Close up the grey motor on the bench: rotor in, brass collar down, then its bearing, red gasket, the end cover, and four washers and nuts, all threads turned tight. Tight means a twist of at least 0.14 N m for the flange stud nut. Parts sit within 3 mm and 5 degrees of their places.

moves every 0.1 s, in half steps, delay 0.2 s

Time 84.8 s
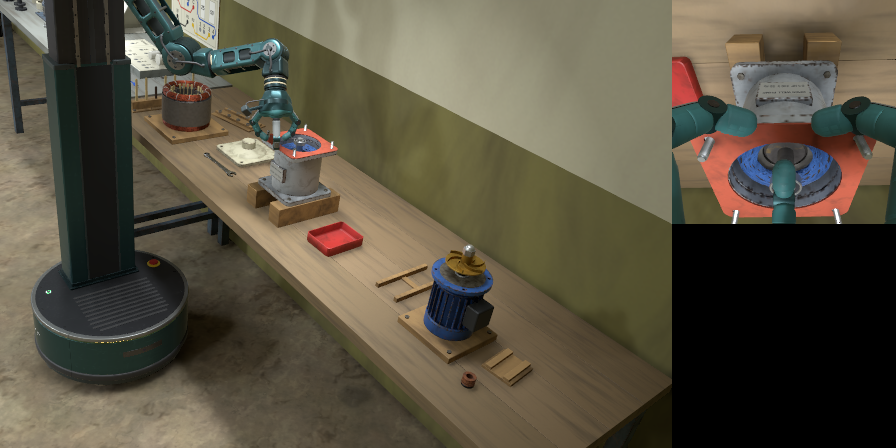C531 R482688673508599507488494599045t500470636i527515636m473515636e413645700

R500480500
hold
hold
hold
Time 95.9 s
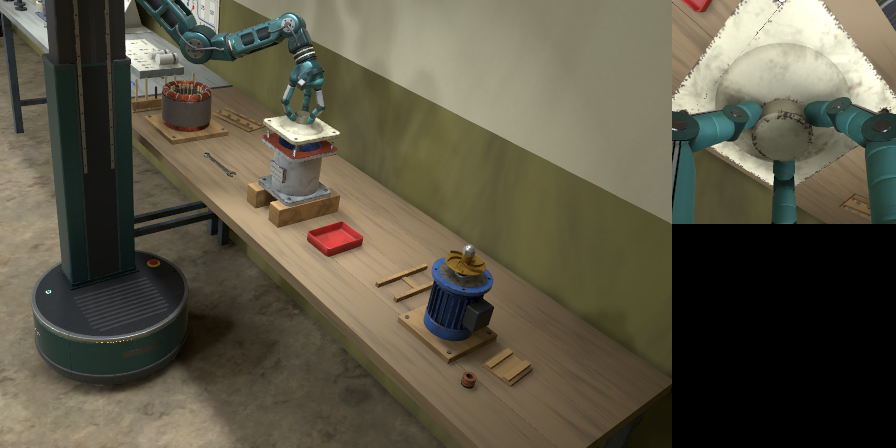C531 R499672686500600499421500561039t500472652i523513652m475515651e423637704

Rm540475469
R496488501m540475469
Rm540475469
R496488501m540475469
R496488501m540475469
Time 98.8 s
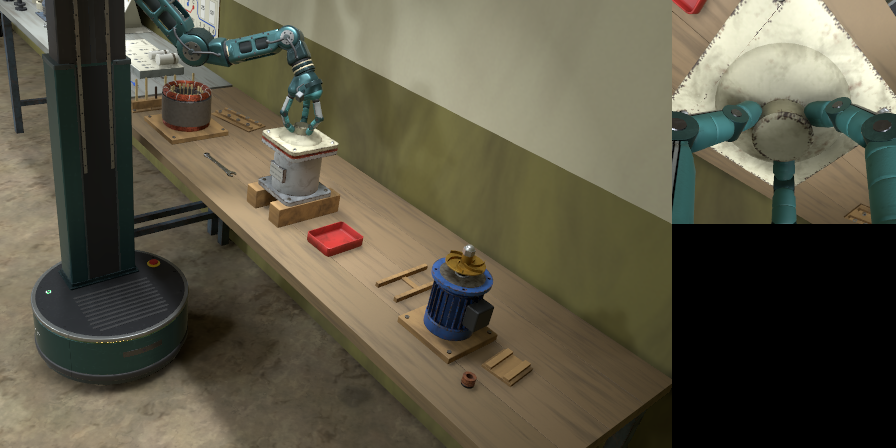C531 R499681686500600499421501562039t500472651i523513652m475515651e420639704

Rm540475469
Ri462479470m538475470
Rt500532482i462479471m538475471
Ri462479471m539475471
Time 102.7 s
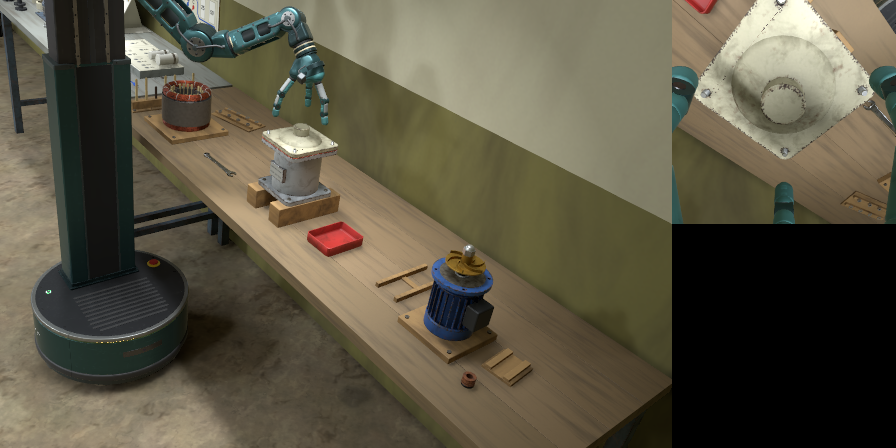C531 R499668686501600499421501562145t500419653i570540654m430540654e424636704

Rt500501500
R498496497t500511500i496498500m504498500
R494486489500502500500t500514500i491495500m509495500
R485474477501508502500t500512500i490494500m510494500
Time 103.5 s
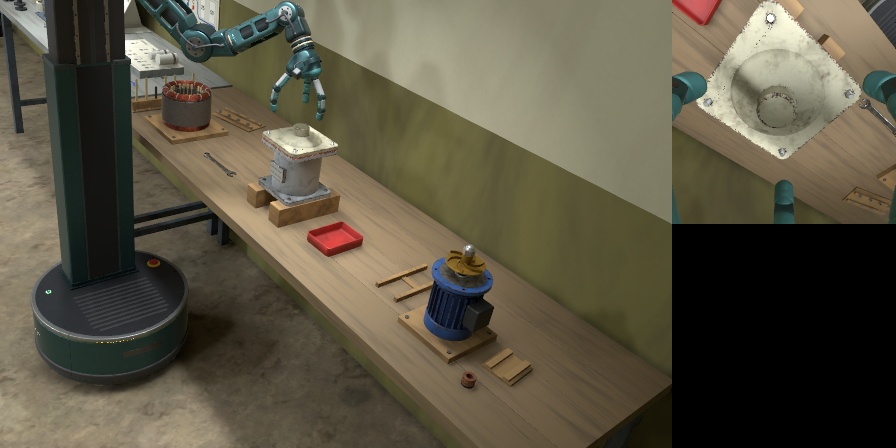C531 R495663681500600499425500567126t500430653i562536653m438536653e424635701

R429500401501536502500t500506500i490494500m510494500
R429508401500536500500t500508500i490494500m510494500
R429514401498534501500t500508500i490494500m510494500
R431514407497532500500t500509500i490494497m510494497
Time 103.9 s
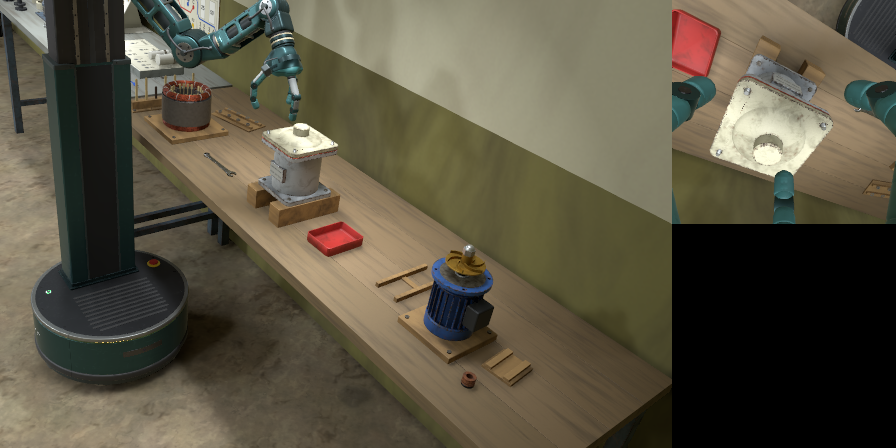C531 R483658664499600502441498581106t500435653i551530653m449530653e419638692

R433512416497530500500t500509500i490494492m510494492
R440508432497526502500t500508500i490494488m510494488
R456504456498518501500t500510499i489494487m511494487
R473504475498512501500t500512493i490494491m510494491
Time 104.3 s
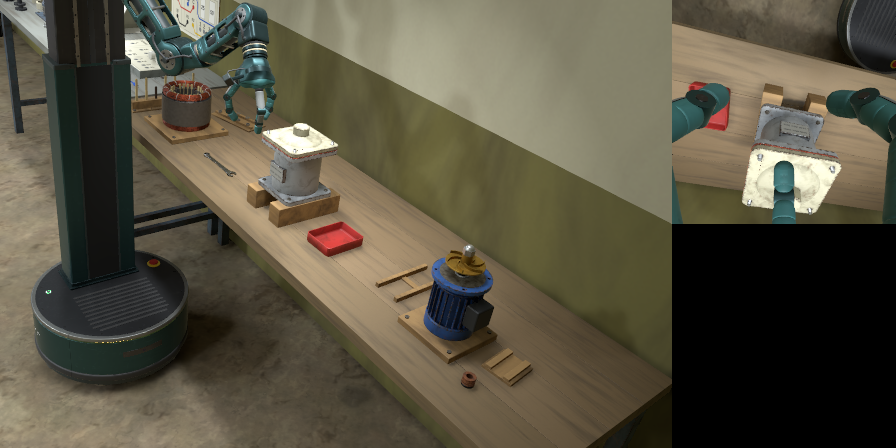C531 R466662641500600501466499594076t500447653i537521650m463521650e412641683

Rt500512489i491495495m509495495
R499500498t500511486i492495498m508495498
Rt500511490i495497500m505497500
Rt500509495i497498500m503498500
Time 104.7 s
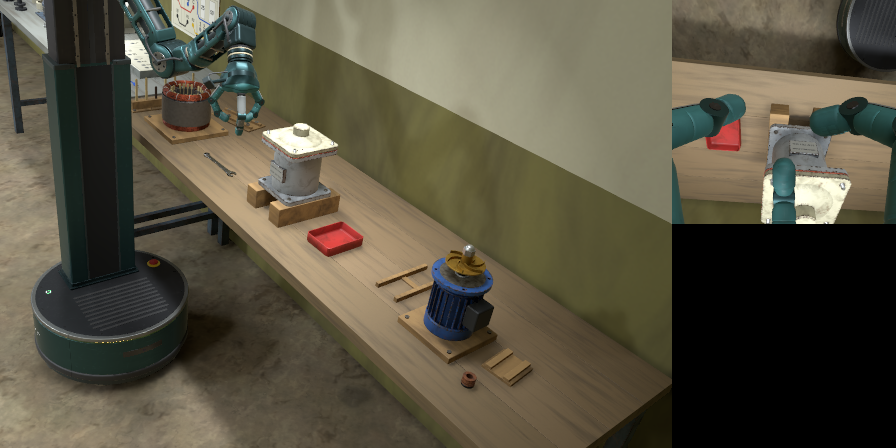C531 R459662634500600500476500597047t500461646i524514637m476514637e409642680

Rt500507498
Rt500506500 B504500501
Rt500505500 B516500505
Rt500503499i499499499m501499499 B531500510
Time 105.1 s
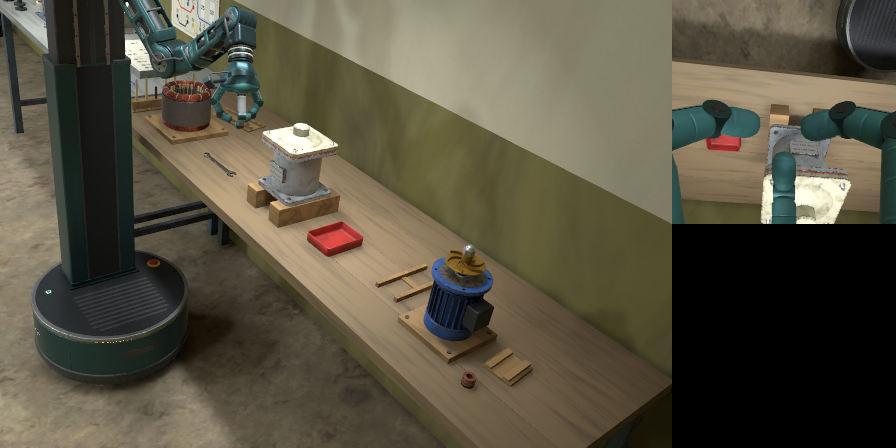C531 R459662634500600500475500597031t500473637i519511636m481511637e409642680

Rt500504498i495497497m505497497 B544501515
Rt500501499i498499499m502499499 B551501517
Rt500503499i495497498m505497498 B552501516
Rt500499501i502501502m498501502 B544501513
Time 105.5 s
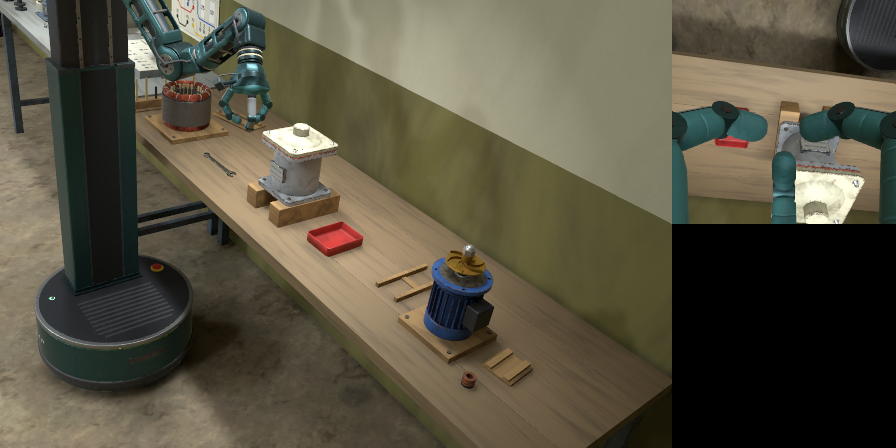C531 R468662629500600499473501596026t500478636i518510636m482510636e417642673

B531500510
Rt500499501 B515500504
B503500503
B498500507
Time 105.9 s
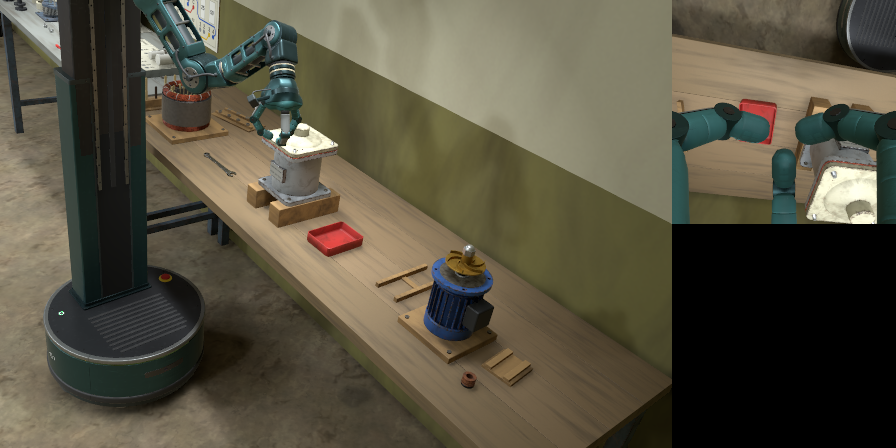C531 R486663617499600500469499595023t500479636i517510636m483510636e432642661

B498500513
B500500519
B501500524
R504502499 B501500529
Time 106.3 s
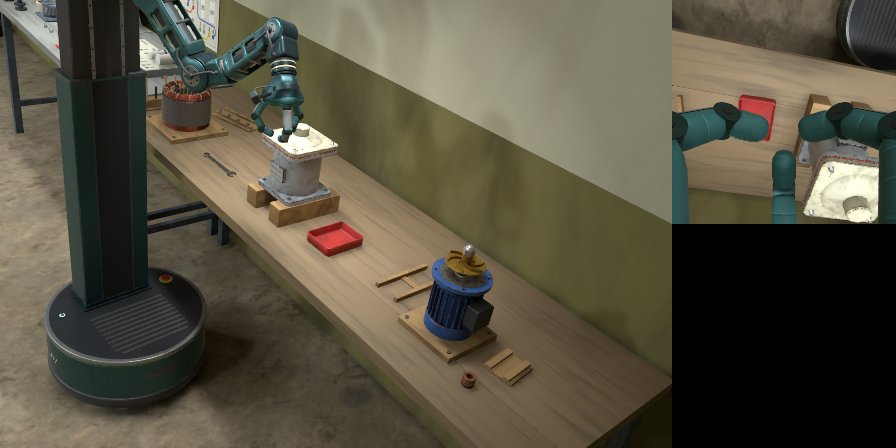C531 R486662620500600500467500594025t500479636i518510637m482510637e433642662

B500500533
B500500539
R498498504 B500500544
B500500549
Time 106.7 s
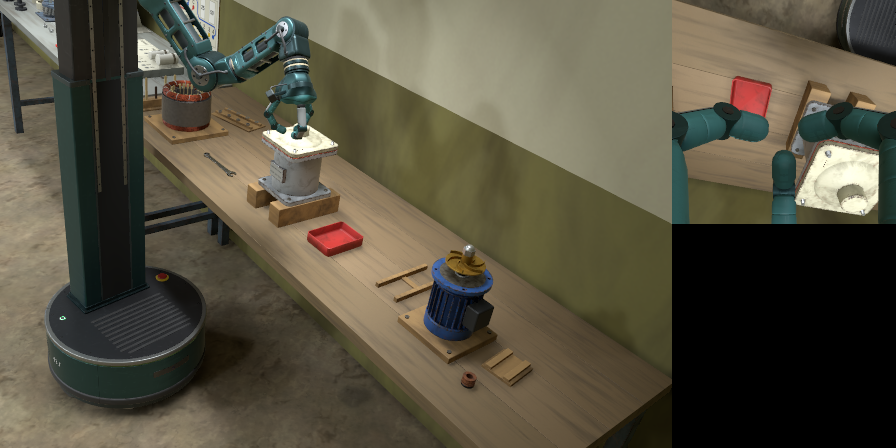C531 R494663630499600500459500591025t500479636i518510637m482510637e436642667

B500500553
B500500557
B500500561
B500500565
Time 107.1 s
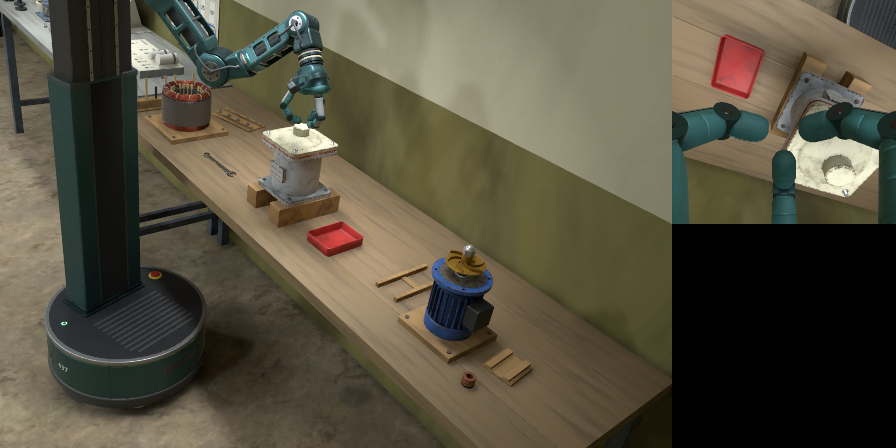C531 R503662649500600500446500584025t500479636i518510637m482510637e441642677

B500500569
R500498503 B500500572
B500500575
B500500577
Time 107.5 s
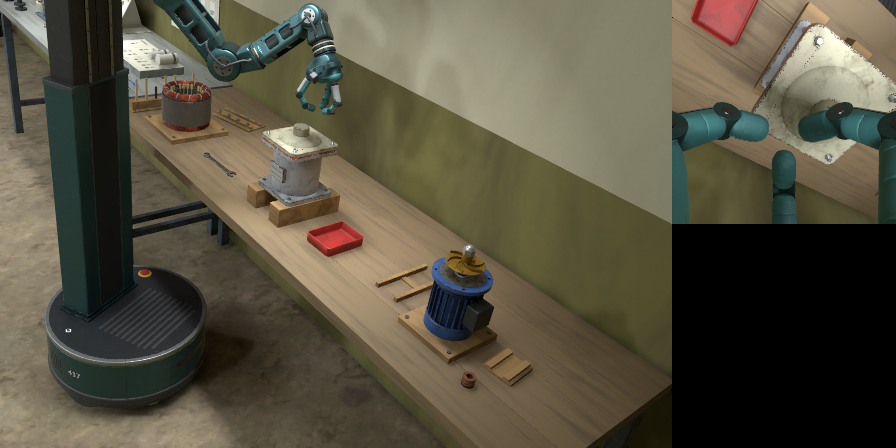C531 R510662676500600500431500572025t500479636i518510637m482510637e444642692

B500500579
R500500500502498499500 B500500582
B500500584
R499500498500500500500 B500500585
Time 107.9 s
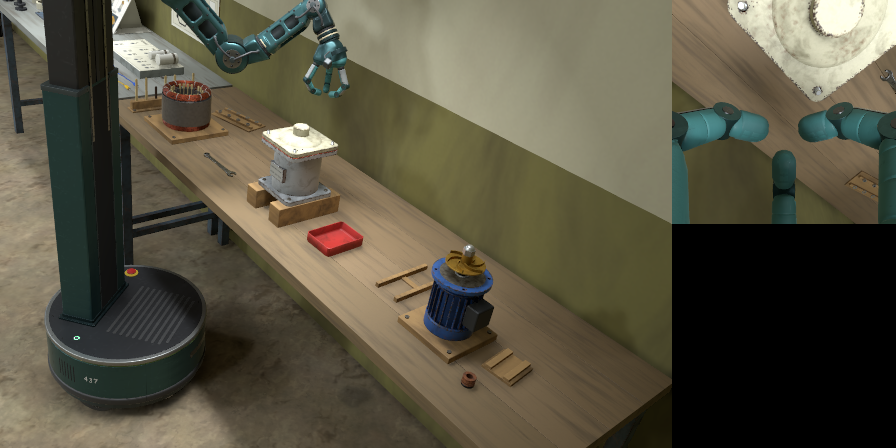C531 R513662705500600500418500557025t500479636i518510637m482510637e445642710

B500500585
B500500586
R498500501 B500500587
B500500586
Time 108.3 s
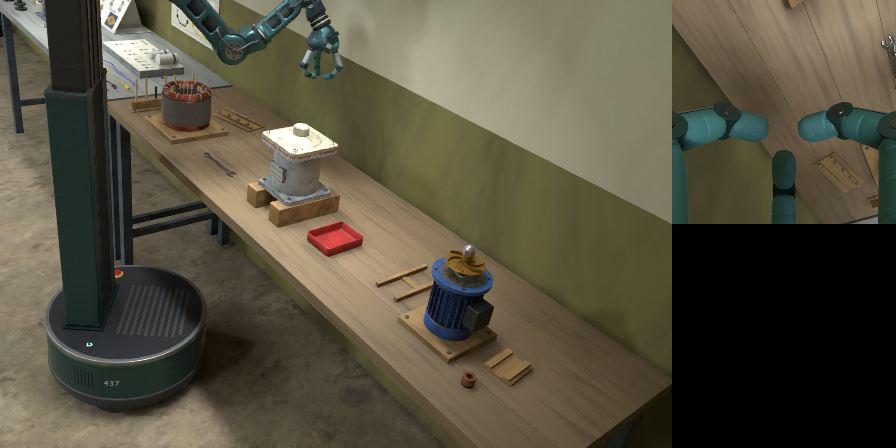C531 R506662746500600500405500531025t500479636i518510637m482510637e440642728

B500500585
B500500585
B500500584
B500500582
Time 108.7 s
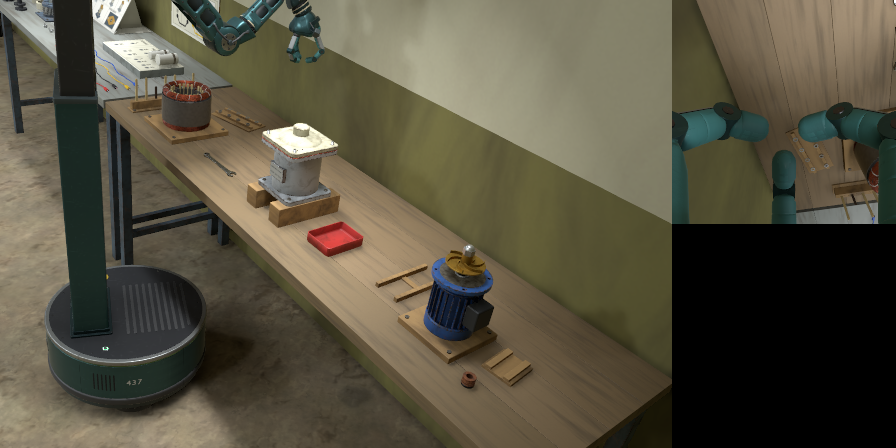C531 R490662780500600500400500505025t500479636i518510637m482510637e431642746

B500500580
B500500578
B500500576
B500500572
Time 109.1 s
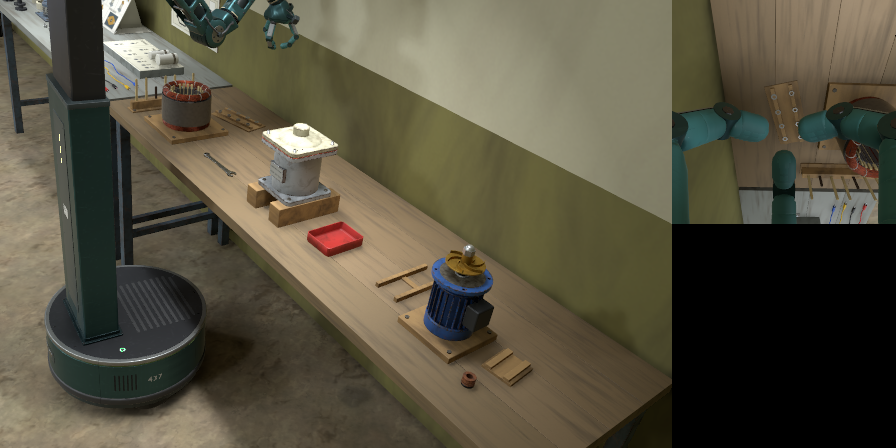C531 R467662807500600500402500480025t500479636i518510637m482510637e418642760

R502500499 B500500569
B500501565
B500501562
B500501558
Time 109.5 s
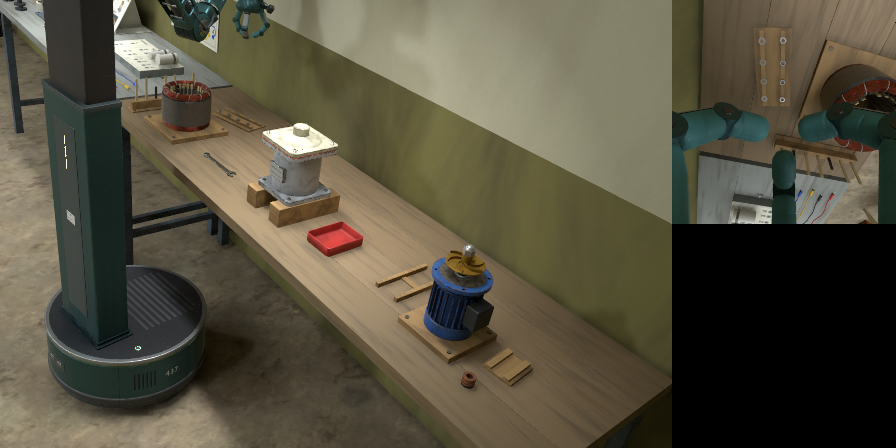C531 R441662826500600500409500459025t500479636i518510637m482510637e404642769

B500501553
B500501548
B500501544
B500501539
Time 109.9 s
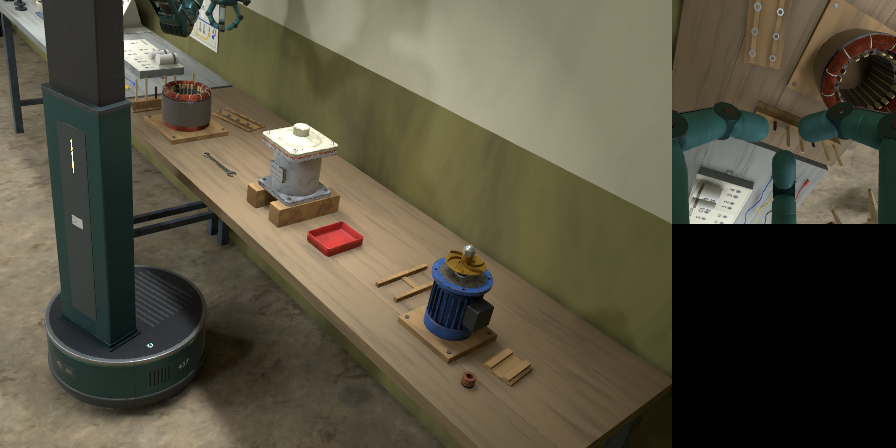C531 R421662836500600500416500445025t500479636i518510637m482510637e392642774

R502500499 B500501534
B500501529
B500501524
R503498500 B500501518
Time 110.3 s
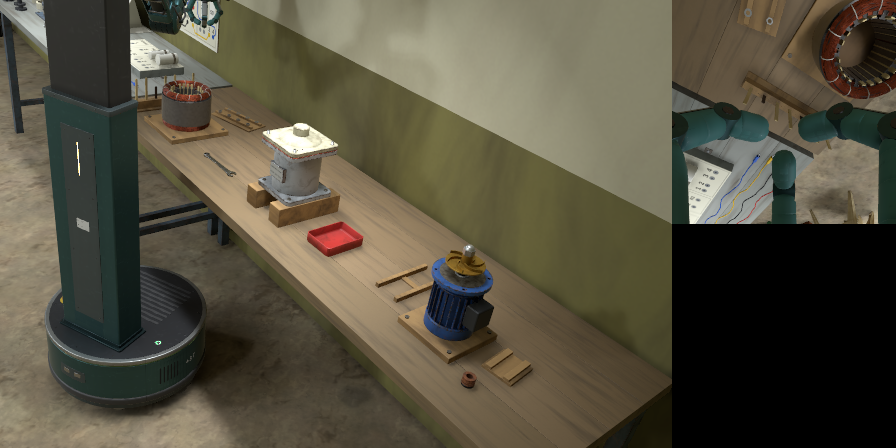C531 R402662842500600500425500434025t500479636i518510637m482510637e383642776

B499501512
B499501507
R502500499 B503501503
B513501501
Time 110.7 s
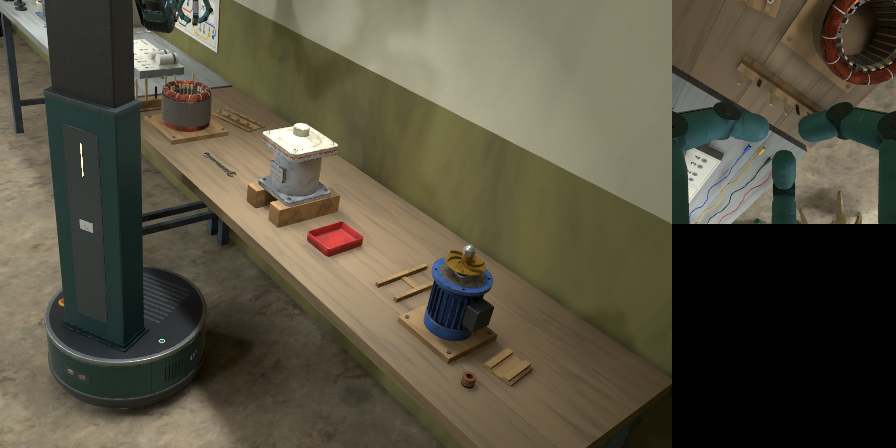C531 R394662844500600500429500430025t500479636i518510637m482510637e379642777

B526501498
B532500494
B527500492
B514500494
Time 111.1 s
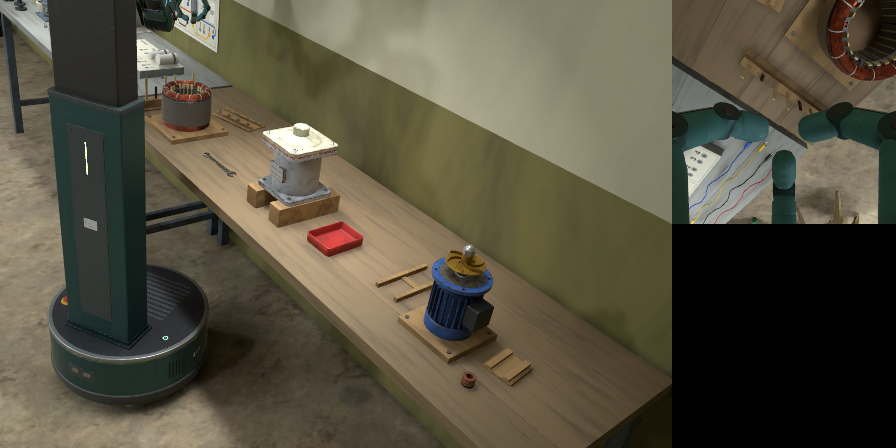C531 R393661848500600501430501428025t500479636i518510637m482510637e380642782

hold
hold
hold
hold
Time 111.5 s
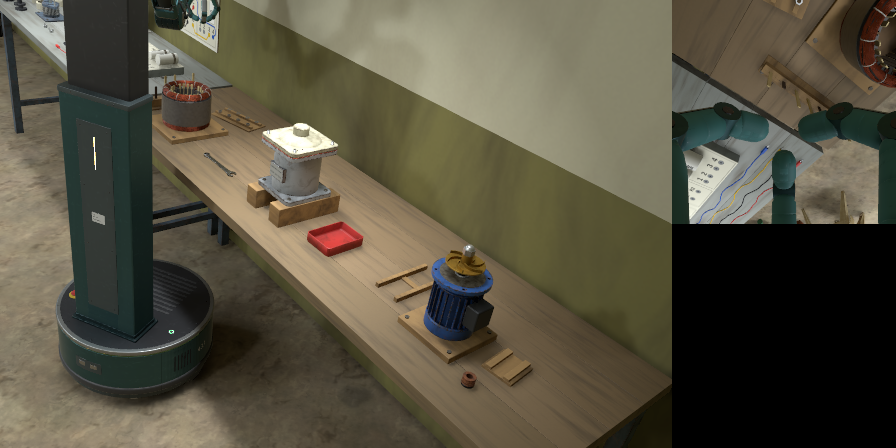C531 R399664858500600499429499430025t500479636i518510637m482510637e384642789

hold
hold
hold
hold
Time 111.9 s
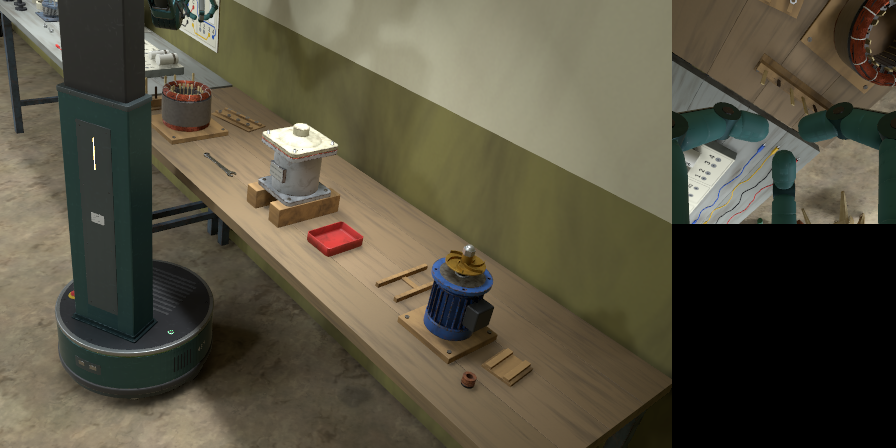C531 R398662855500600500429500429025t500479636i518510637m482510637e383642789

hold
R513506500500504500500
R532520506500510500500
R557540502500518500500
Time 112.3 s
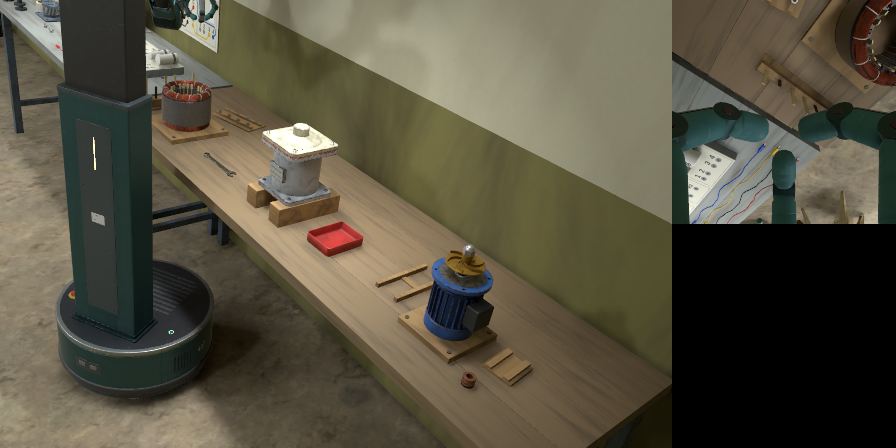C531 R398662855500600500429500429025t500479636i518510637m482510637e383642789

R575558495500526500500
R582576485500530500500
R583588477502530499500
R582594475502526499500
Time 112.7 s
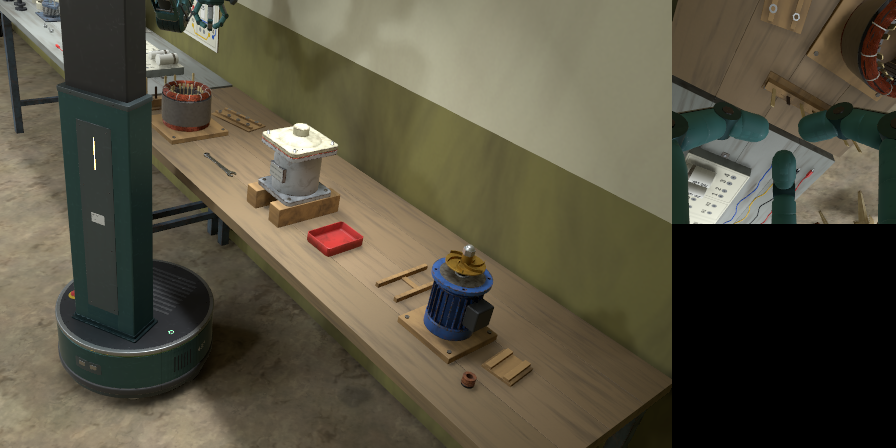C531 R409670856500600500421500439025t500479636i518510637m482510637e388643787

R579596475500522497500
R578596473500518497500
R577596469502516499500
R570588466502512499500
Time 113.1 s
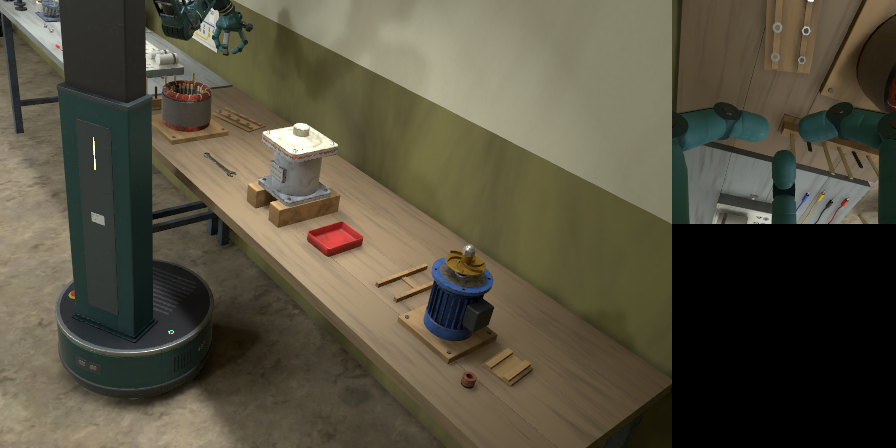C531 R426690851500600500410500456025t500479636i518510637m482510637e394647781

R560578466502510499500
R542556473500508500500
R524534482500506500500
R510514493
